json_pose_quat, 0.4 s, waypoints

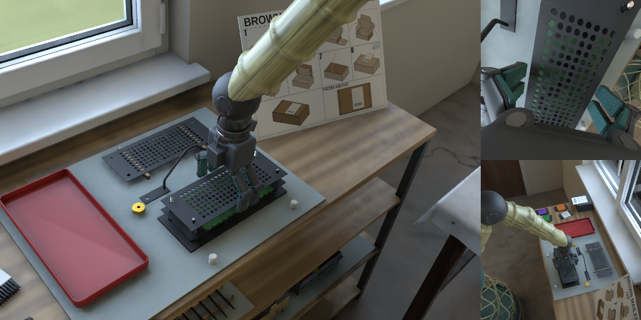R 672 -229 58, 0 0 -100, -98 22 0, 112. Base. Camera 283 406 798, 37 -65 -66, -82 -57 9
{"arm": {"position": [0.672, -0.229, 0.058], "rotation": [0.001, -0.624, 0.782, 0.000], "gripper": 0.112}, "base": [0.000, 0.000, 0.000]}

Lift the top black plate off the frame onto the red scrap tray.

{"arm": {"gripper": 0.072}}
